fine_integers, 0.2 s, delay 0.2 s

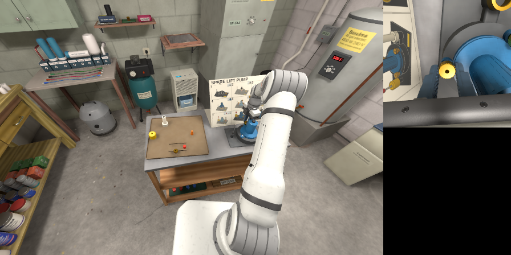R 667 -170 81, -2 0 -100, -95 -33 2, 25. Base. Camera 3 155 730, 67 4 -74, 6 -100 0
66745,-16995,8123,25466,-18161,-267,2458,0,0,0

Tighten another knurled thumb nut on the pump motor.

66757,-16999,8202,15035,-27338,-144,2058,-1,0,1
